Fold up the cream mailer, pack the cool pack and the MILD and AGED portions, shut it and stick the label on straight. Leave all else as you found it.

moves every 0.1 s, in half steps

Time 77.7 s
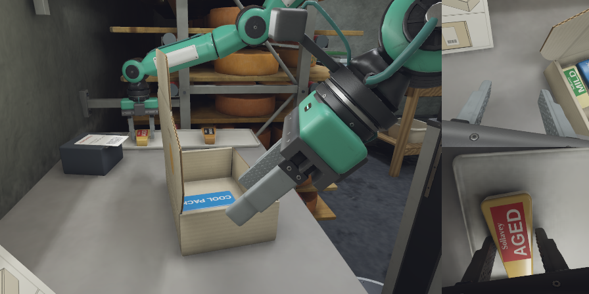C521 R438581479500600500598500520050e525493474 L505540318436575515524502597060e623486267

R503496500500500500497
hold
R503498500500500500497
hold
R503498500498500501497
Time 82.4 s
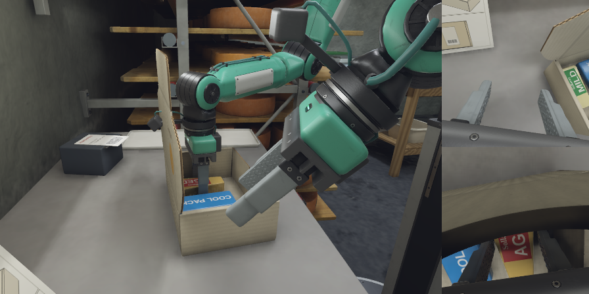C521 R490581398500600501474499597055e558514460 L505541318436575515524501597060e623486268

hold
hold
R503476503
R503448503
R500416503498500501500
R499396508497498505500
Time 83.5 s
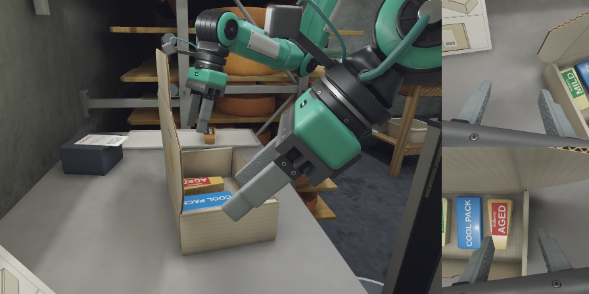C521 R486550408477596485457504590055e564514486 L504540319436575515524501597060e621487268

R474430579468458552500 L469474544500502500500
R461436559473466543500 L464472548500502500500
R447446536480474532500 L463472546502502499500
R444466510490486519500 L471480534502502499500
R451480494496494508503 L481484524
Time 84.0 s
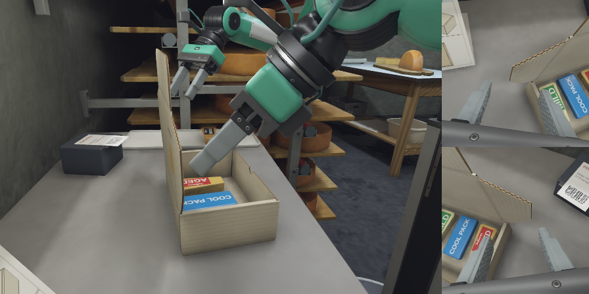C521 R474533423453575454430500572058e567506511 L495533331436575517526500597060e611491274

R472490492 L493492511
L501496504
hold
hold
hold
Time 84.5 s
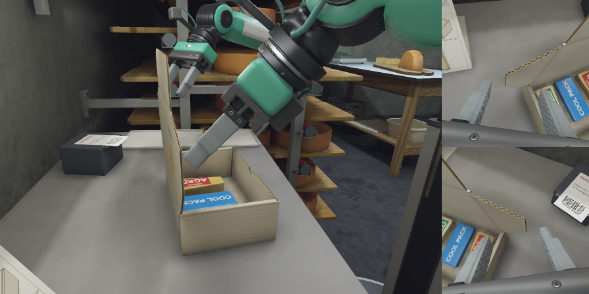C521 R471532422452575454430499571061e565505510 L494532333436575517526500596060e609492275

hold
hold
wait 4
L503498500
hold
L503496500
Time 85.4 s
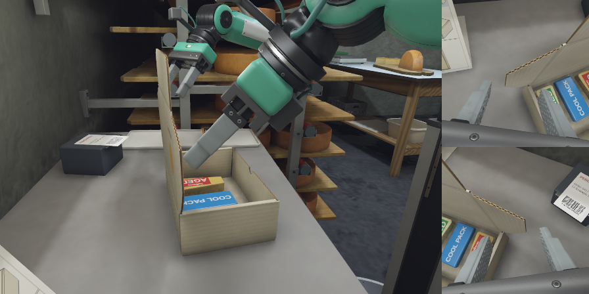C521 R471532422452575454430499571061e565505510 L494532333436575517526500596060e609492275

hold
hold
hold
R484522484499500498500 L481522505502500499500
R469542469500500497500 L458544509
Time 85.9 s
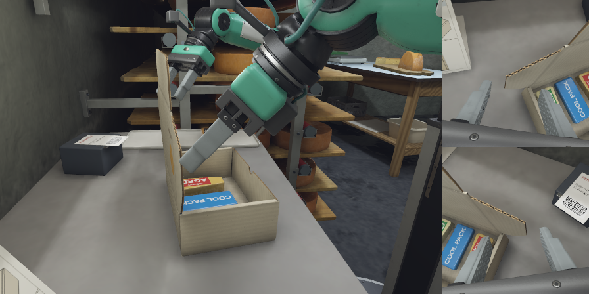C521 R470534421453575454430500571061e564506508 L493534333436575518526500596060e608492276

R466550463 L452550511500500497500
R474540469 L462540511
R496524477 L486522517
R515504487500504500495 L506504523498498501496
R534496497500516500500 L525496521498484501500
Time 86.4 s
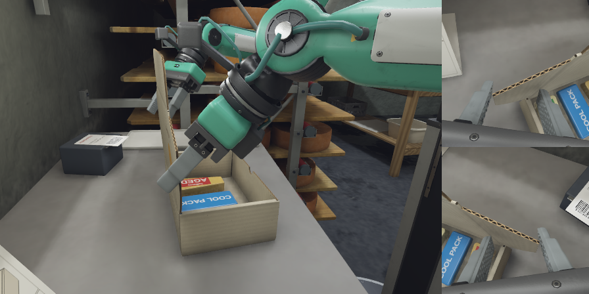C521 R466543414453576455431500573056e561509500 L486542338437576516525500597056e602496283

R541494505500530500492 L538498515500470500492
R544496505500538500500 L541498518500462500500
R545496491500540500487 L534496529500460500487
R543496483498540501500 L526494538501460502500
R539498475500540500487 L522498542498460501487
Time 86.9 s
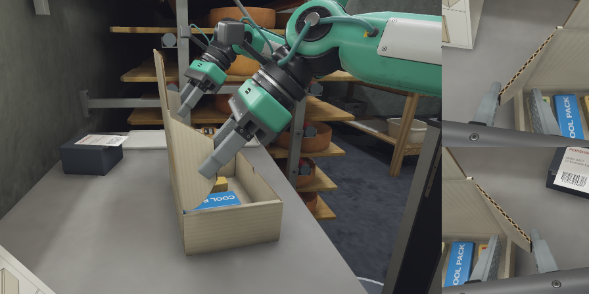C521 R476542414440576474461500592027e577516490 L495542343435576493490500599027e609507296

R531498472500540500500 L513500541498460501500e490538579
R526498465501540502487 L506500542500460500487
R520498465501536502500 L499500540500464500500
R516500469500530503488 L498500533498470504488
R521510485492520522500 L512510524492482522500
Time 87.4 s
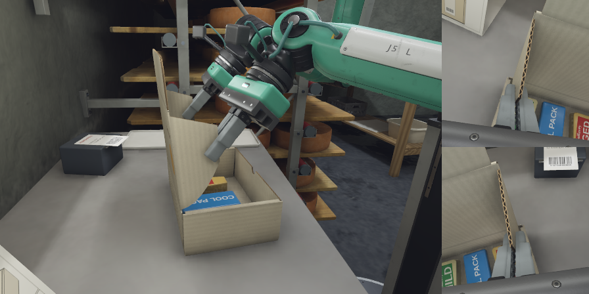C521 R481542406435575493489499599003e587521468 L496542352439575474461500592002e607515316

R532522504487508544500 L528522515487492544500
R541532512485500554500 L540532514485500554500e581510497
R537534511485500554500 L539536512485502554500e568504498
R526534507486500548500e581490495 L528536508487502547500e548502504
R521534503488500541500e548492499 L519534505489500543500e530504511
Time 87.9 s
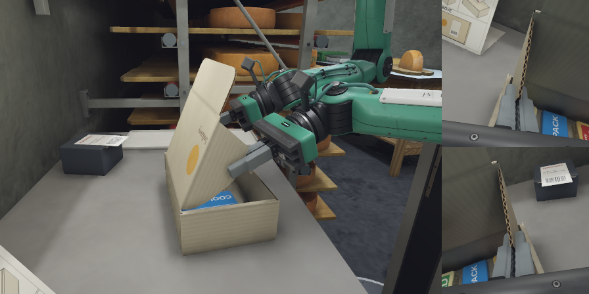C521 R490550408407535488491508599002e611520472 L504550355413535465460493591002e623518317

R517532502490498535500e518496509 L514532504491500536500
R514528501492498528500e491500520 L512526505492500530500
R511518501496498517500e484502518 L509518505495500519500
R506510501498498507500e491502508
Re499500498
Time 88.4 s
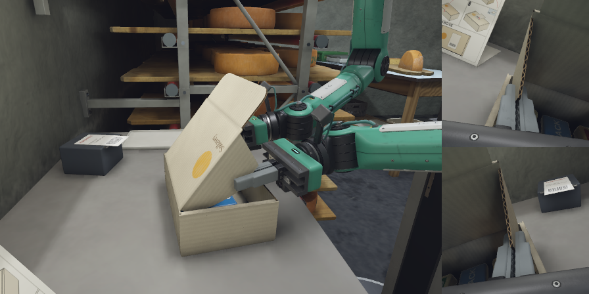C521 R492555408402516486488511599002e611519476 L506555355408514463461490592002e625518320

hold
L501500502502502499520
hold
hold
hold
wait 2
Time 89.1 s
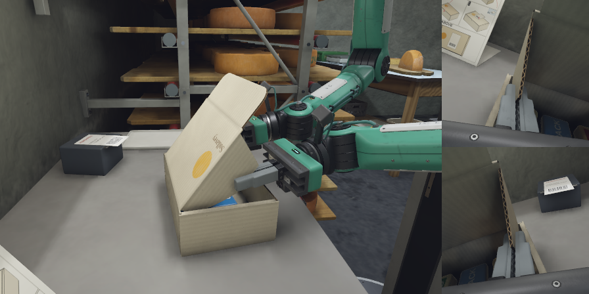C521 R492555408402516486488511599002e611519475 L506555355408514463462490592002e625518319

hold
hold
hold
R501500502506494498500 L512496505500500497500
R501500507513484500500 L530490511501500494500
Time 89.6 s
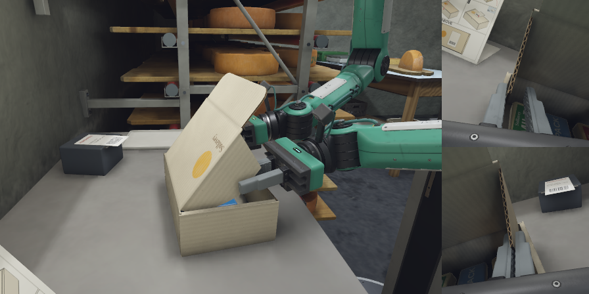C521 R492555409403516484485508599002e611519476 L507555356408516464462490592022e626518319

R501498510518476500500 L546476511506502482500
R500498513520474502500 L556458505511504463510
R501498510515482503500 L554442496515504446500e557492487
R502498506508492501500 L544434487519506435500e529496491
L534432485516514432513e486494477
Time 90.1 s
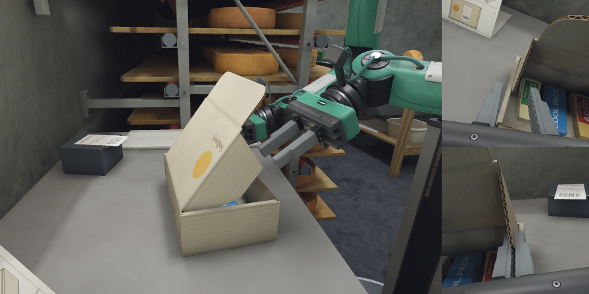C521 R492555411406518471470496595002e609518486 L520542355423557472463495593042e637517316

R503500500500500500500 L525430490512526436500e448492460
L514434498504540445511e425484445
L499438506495556457500
L489440509492568465505
L488444510493572470500
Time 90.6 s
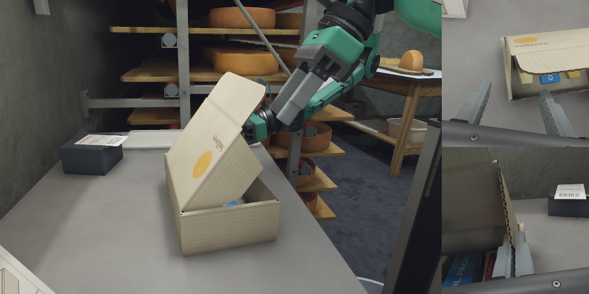C521 R492555411406517471470496595002e609518486 L521526356448585500509506599061e620512302

L486444509494574471506
L486442509493574472500
L479446512488574476505
L464452519484574484500
L446458529483574496503
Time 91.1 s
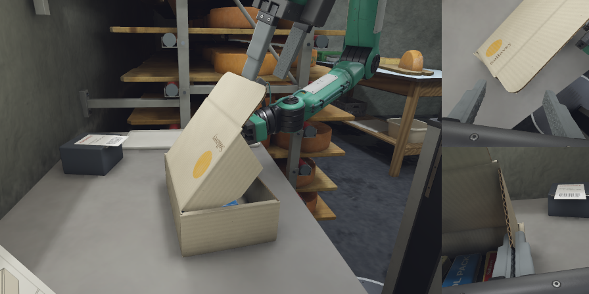C521 R492555411406517471470496595002e609518486 L515512360472595517571508570075e593499291

L433462538481576505500
L429478543482568510500
L433502548485556510500
L449524542491538508500
L468536534494520505500
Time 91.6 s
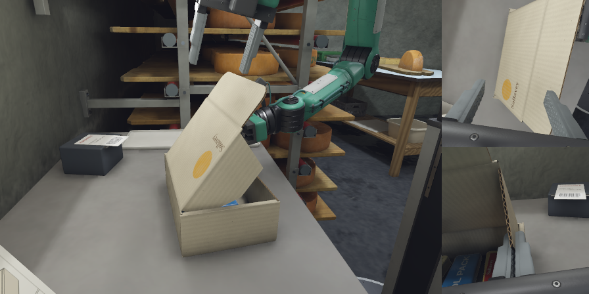C521 R492555411406517471470496595002e609518486 L499512372475595518595520526075e572490296

L496542524498506501500
L524544516502500496500
L536544512504498492503
L529544507504498492500
L519548505502500490503
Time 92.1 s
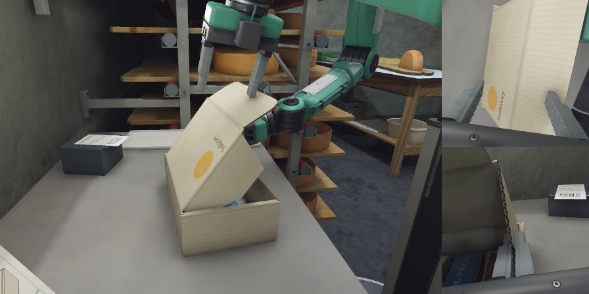C521 R492555411406517471470496595002e609518487 L503524375480596520596514525079e575494298

L507552502504500489500
L499554498503500487500
L491552495503498487500
L488548495504498486495
L492542496504498483500
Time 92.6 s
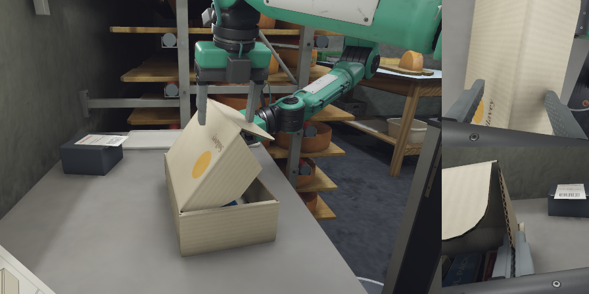C521 R492555411406518471470496595002e609518486 L503536375494597523597500526075e575496301

L492530496502500496480
L492520496494500521500
L486512493488500541487
L488508492486500548500
L485506492486500548490
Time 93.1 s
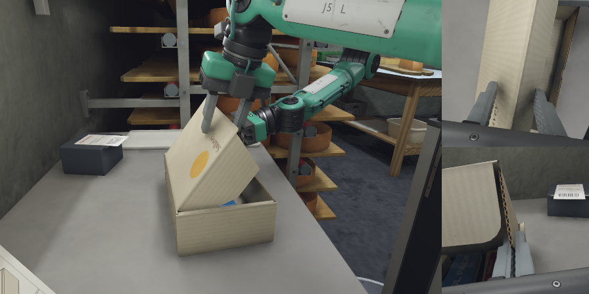C521 R492555411406518472471496596002e609518486 L500540374471594517594524524038e580498300

L484502493486500548487
L486500496491500539490
L492498496495500519485
L496498498
L500500500498498501497
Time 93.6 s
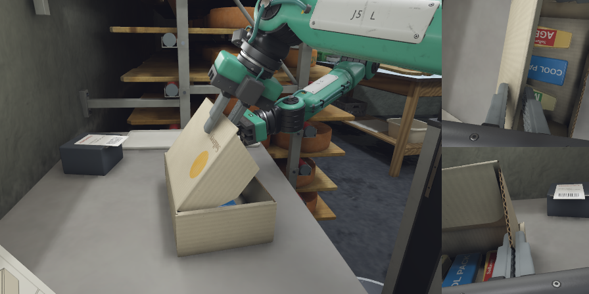C521 R492555411406518472471496596002e610518485 L498540374452587512587545522019e585500298

hold
hold
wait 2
R503498500500498500518
hold
hold
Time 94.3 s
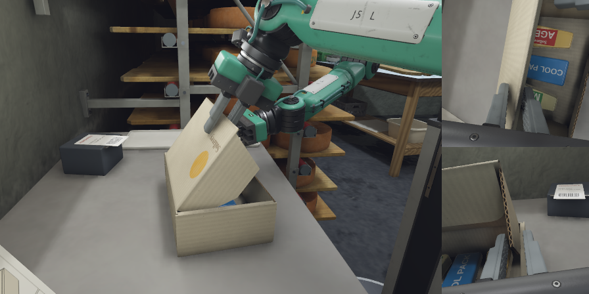C521 R492555411406518472471496596020e610518486 L497540374451587511586545523018e586500298

hold
R518496506
R550490516
R566486523
R563486526
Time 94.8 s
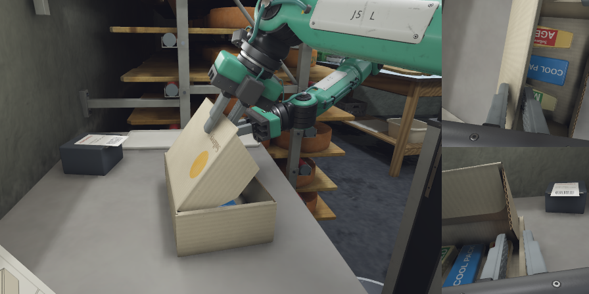C521 R502553414406518471470496595020e616516490 L497540374451587511586545523018e586500298

R543488539512498505500 L507508499498502510500
R527488566530496511500 L516524500493504526500
R494490586548494517500 L527538501491504539500
R458494590563492523500 L532546504487502544500
R418500571574490527500 L532550504487500544500
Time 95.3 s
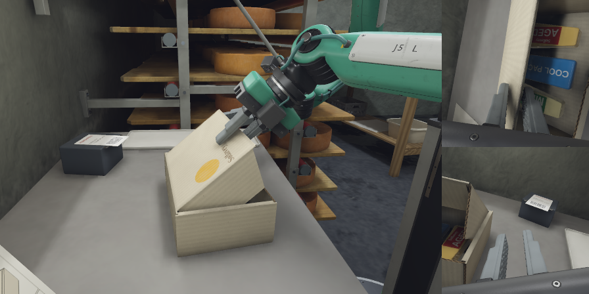C521 R501551433405516473468455584020e619510504 L503548375429570507570569516018e597505297

R389508530574490527500e435524478 L527550504489500540500
R372514497574492527500 L521548503491500536505
R368518479576492528500 L517544502493500529500
R374516477573492525500 L516532500500500503507
R387514480565492522500 L513514500509500467500
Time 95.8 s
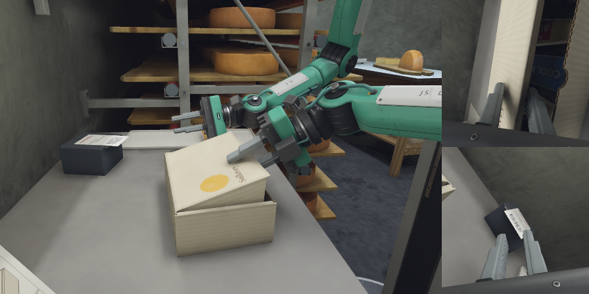C521 R470555432404512474478410539020e596517495 L507558375416554505554583513028e611511302

R398514481558492519500 L513502500514498442500
R418512485547494516500 L514498501518498428500
R440508490536496512500 L518496503520500424511
R469504494521498506500 L525496505519500427500
L529496507516500438520
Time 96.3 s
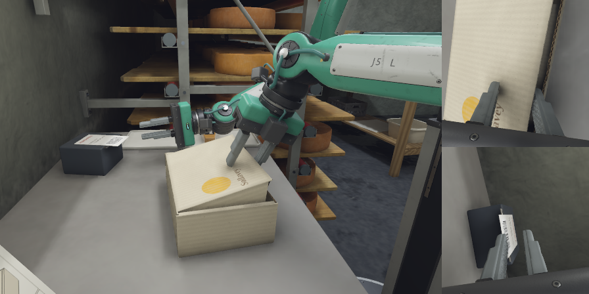C521 R450558429404510474490401500020e576517488 L511558376465592516592531522050e594504298

L530500508511500457500
R506496501 L525506508506500476512
L518518506
R502498499 L510528502
L506534501
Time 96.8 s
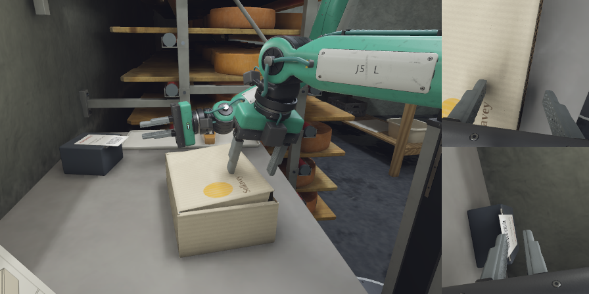C521 R450558429404510474489401501020e577517488 L515562377479596519596516523071e591504300

L504532499
L504520499
hold
L502504499
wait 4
R502498499
hold
hold
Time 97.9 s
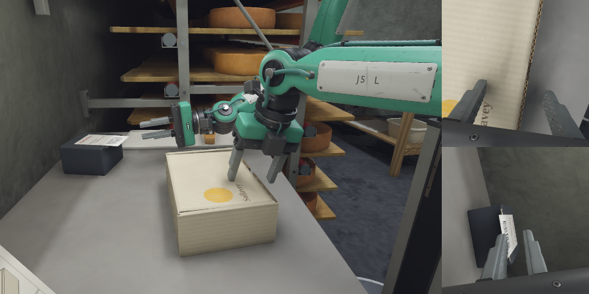C521 R451558429404510474489401501020e577517488 L515565377479596519596516523071e592504300

R502498499
hold
R502500499 L502500499
R494506499 L500484497
R484512500500498503500 L496460493
R473520502501498507500 L478438474503500497500
R463528505501500507500 L459428448503500495486
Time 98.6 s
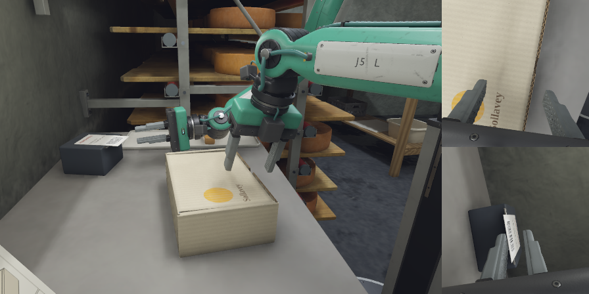C521 R446562429404507473492400500020e570515488 L512556373481596520596515523068e590502298

R453524503499500506500 L439432426502500493500
R450516503501500504500 L430446415504502492480
R459506503 L440460425505500493500
R471500503500500500480 L458470446503500497491
R487496500 L483484473502500499500
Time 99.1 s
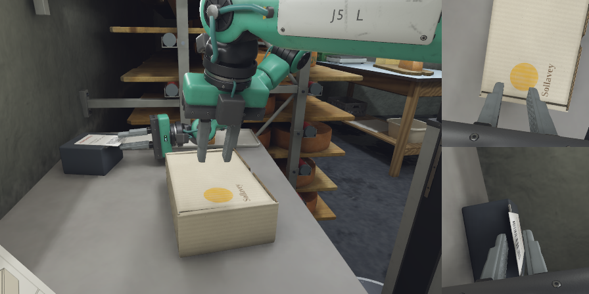C521 R435565430404505473495400500010e556511484 L497545356486596523597509523030e582493290

R498496501
L503498500
hold
hold
R523494499
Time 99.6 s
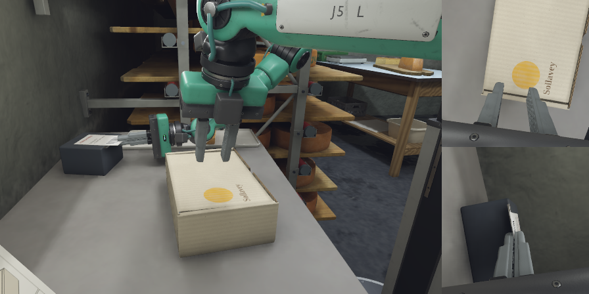C521 R435565430404505473495400500000e555511484 L497545356486596523597508523030e582493290

R547488497e547516513
R577478496e580524522 L503498500
R597466495
R604458494
R604450491
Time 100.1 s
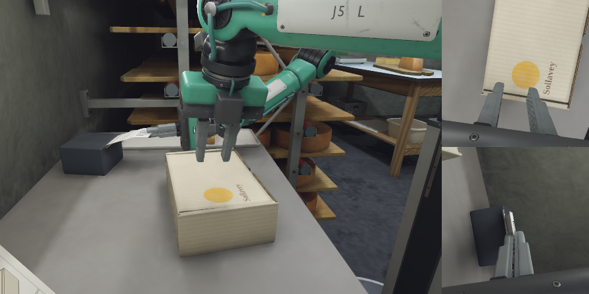C521 R457558428404506473494400500000e577516490 L497545356486596523597508523030e582493290

R601452484498492501500
R603458474498484501500e579496536
R606470464500476503500
R609480453500472503500
R607486447500470500500
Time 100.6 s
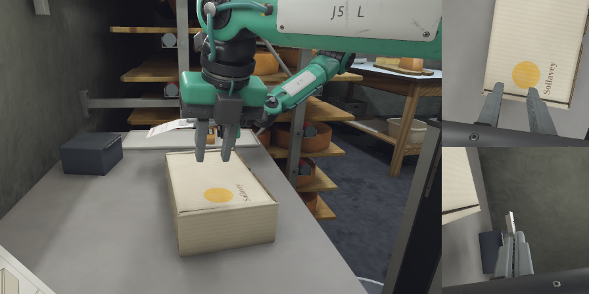C521 R484550419410505457495400499000e597515501 L497545356486596523597508523030e582493290

R600492442500470500500
R583500428498478501500
R563508413498488501500
R549514399e516526429
R539516400e519526419
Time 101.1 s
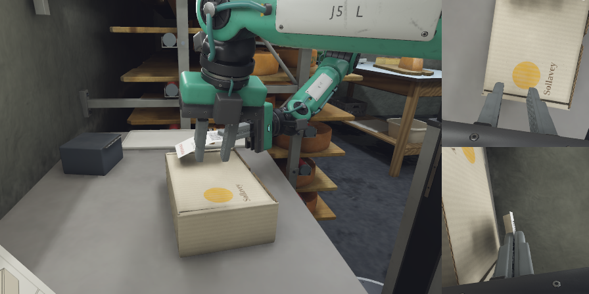C521 R502551397417505445495400499000e600515498 L497545356486596523597508523030e582493290

R530514420e512520433
R522510445e506512454
R512504474e501506476
Re499502493
hold
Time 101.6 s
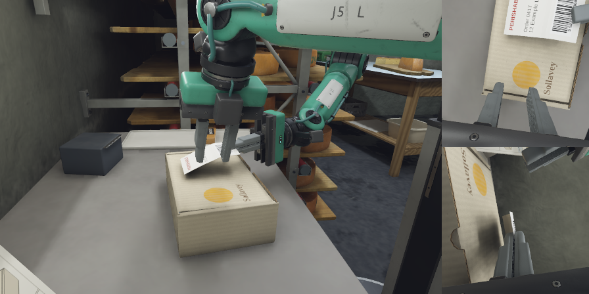C521 R505553387417505445495400499000e602518488 L497545356486596523597508523030e582493290

hold
hold
hold
R501500502
hold
hold
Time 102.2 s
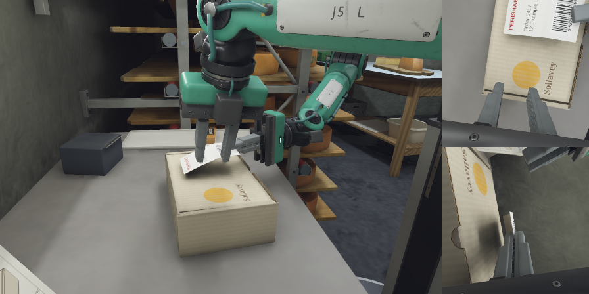C521 R505554387417505445495400499000e602518488 L497545356486596523597508523030e582493290

R503498503
hold
hold
R503508500502498499500 L496502517496500498500
R504518502502496496500 L487508534491500495500
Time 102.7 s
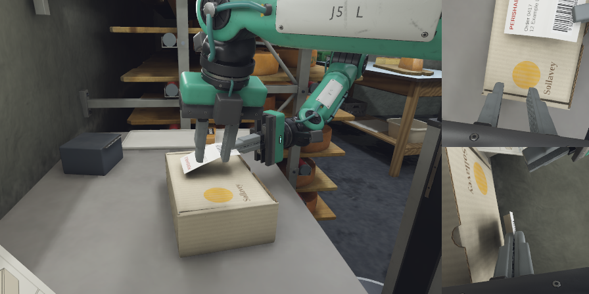C521 R505554387417505445495400499000e602518488 L497545357487597522597508523030e581493291

R505522503502498490500 L476514559485500492500
R505522503503500485500 L469520575480498488500
R504518502503500485500 L467520585477498488500
R505514503504500489500 L468522584477498488500
R504506502 L474534569481500490500
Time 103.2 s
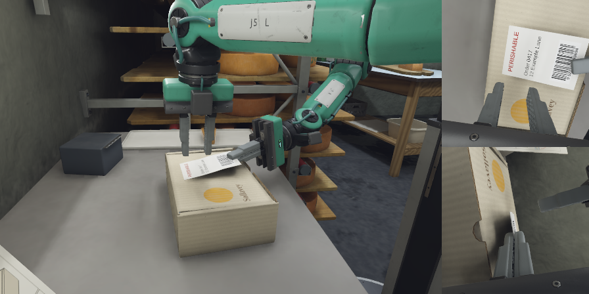C521 R506560388419516444484401496000e606518486 L489551375496600505597502523030e563492313

L480546551486500493500
L491548526
L496542508
L503536500500500500500
L504528499
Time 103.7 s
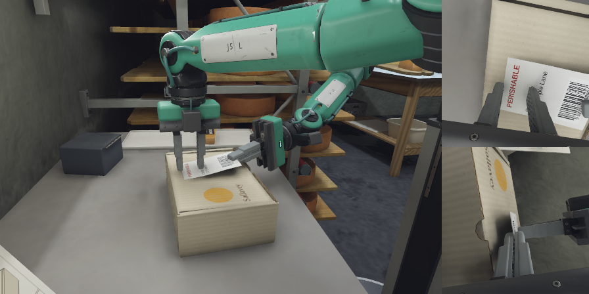C521 R506560388419516444483401496000e607518485 L486562383500600499597500523030e558492327

L503516500
hold
hold
R500500500
hold
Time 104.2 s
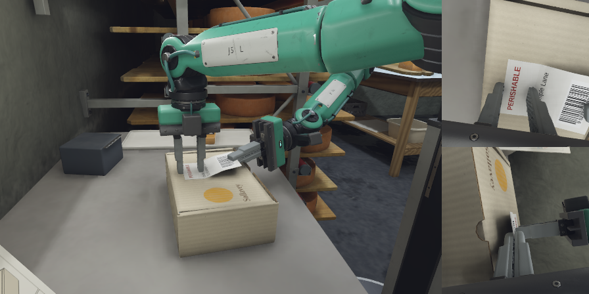C521 R506560388419516444483402495000e606518485 L486563383500600499597501523029e558492327

R500498500
hold
R500498500500500500512
hold
hold
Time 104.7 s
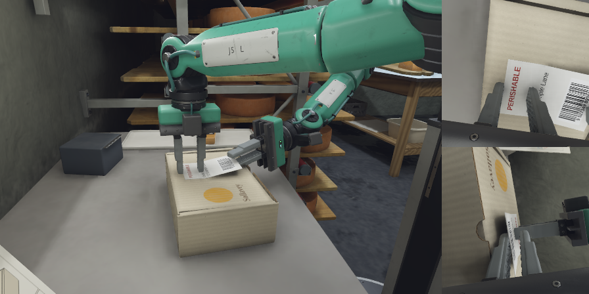C521 R506560388419516444483401495012e607519485 L486563383499600499597501523029e558493327

L504508499
R501498502
R512492511
R526484525500502497500
R525470552502504493503 L507494499
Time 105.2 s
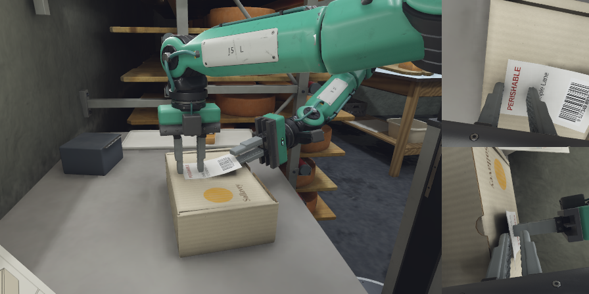C521 R508559390418517445482402495012e610518487 L486563383500600499597501523029e559493327

R512454573504504489500 L511474501
R506460563502502490500 L508470501
R507480530 L506480498
R501494504 L503496497
hold
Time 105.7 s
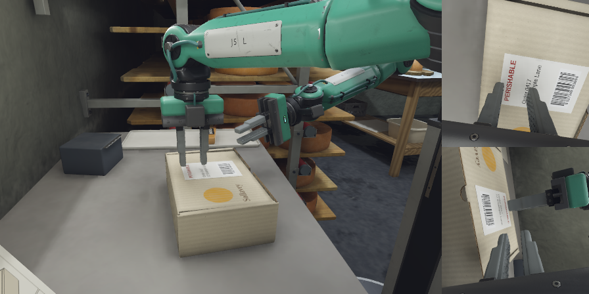C521 R511552402419523446476403494015e630514479 L487559382500600499597500523030e559492325

R489486512502500496524e516496469 L519498507
R478460542504502486500e548488405 L560496515
R470446567508504475534e551486377 L586500519
R477452563509504474500e521492412 L568520513
R480464548507502481510e492502462 L531538506
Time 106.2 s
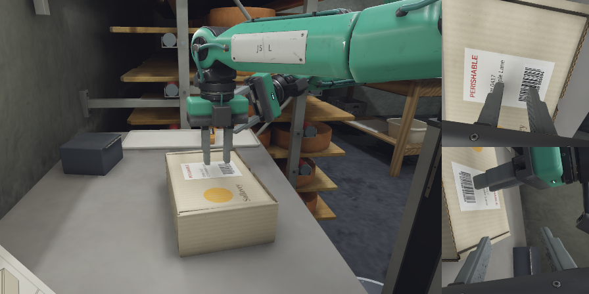C521 R505543413422537449463408490062e638511461 L500561386500600499597501523030e566497321

R485480528e488504486 L505532503
Re493504495 L498508504
L501484502500500500500
R502498499500500500500 L503458495501500502500
R502498499 L511424473504500507500
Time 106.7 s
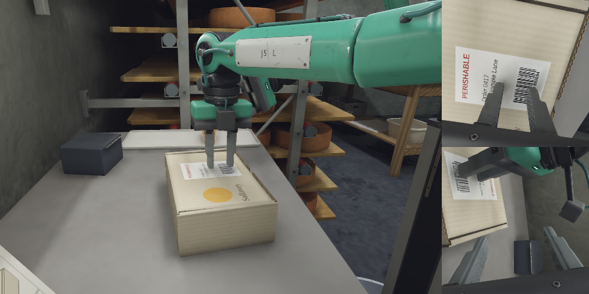C521 R503541416424541450459410489070e637512460 L501560385499600499597501524030e566498320

L525406445506502516513
L535406417509502524500
L538420406509502526531
L533438418508502522500
L525458443506502516508
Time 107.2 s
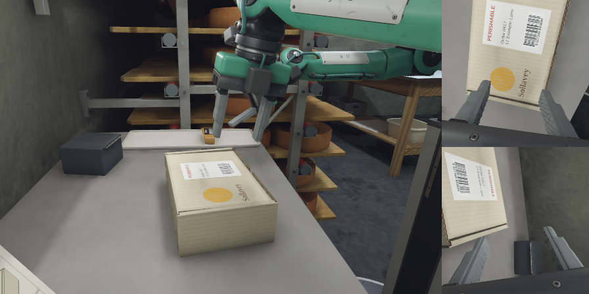C521 R503541416424541450459410489070e636512460 L507540368482598505596517523062e580494294

L511476473
L504492492500500503500
L500498503
hold
hold
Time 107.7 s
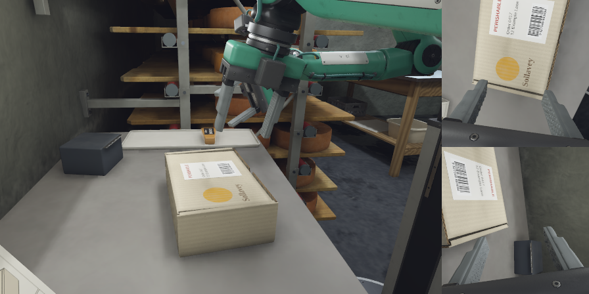C521 R503541416424541450459410489070e636512460 L509536362477597507595521523069e583493289

hold
hold
hold
hold
hold
